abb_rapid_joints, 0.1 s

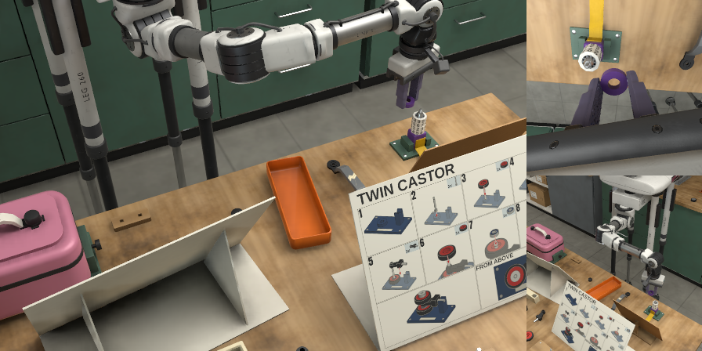R joints -5 106 -90 78 106 -93 72, 656 417 151, -1 0 -100, 19 -98 0, 31. Torso joints 587. Base. Camera 1541 -425 1055, -64 34 -69, 50 86 -3
MoveAbsJ [-5.0,106.0,-90.4,77.7,106.4,-93.2,72.3], vmax, fine, tool0;
g_MoveTo 30.7;
Set_torso [587.2];
Set_base [0.0,0.0,0.0];

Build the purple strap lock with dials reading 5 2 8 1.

MoveAbsJ [-11.0,105.1,-92.0,69.4,105.5,-93.6,69.8], vmax, fine, tool0;
g_MoveTo 0.0;
Set_base [-0.1,-0.1,0.0];
